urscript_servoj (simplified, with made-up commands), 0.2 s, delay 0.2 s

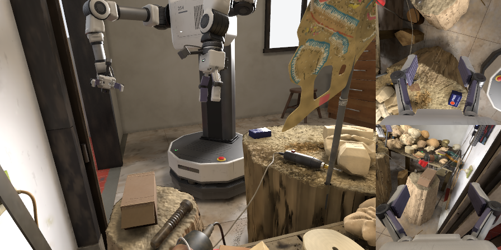R joints 97 13 98 112 -84 -19, 585 -148 305, 56 83 -9, 81 -51 29, 96. L joints 119 11 104 56 4 78, 578 314 269, 27 1 -96, -55 -82 -16, 70. Torso joints 515. Camera 1148 625 383, -79 -55 -29, -55 83 -7
right: servoj([1.6898, 0.2207, 1.7169, 1.9483, -1.4705, -0.3403])
right: rq_move(0)
left: servoj([2.0686, 0.1932, 1.8231, 0.9851, 0.0653, 1.3570])
left: rq_move(69)
set_torso([0.515])

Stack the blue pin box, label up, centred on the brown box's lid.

right: servoj([1.6904, 0.2201, 1.7173, 1.9494, -1.4695, -0.3400])
left: servoj([2.0661, 0.4047, 1.8949, 0.9585, -0.0175, 1.0959])
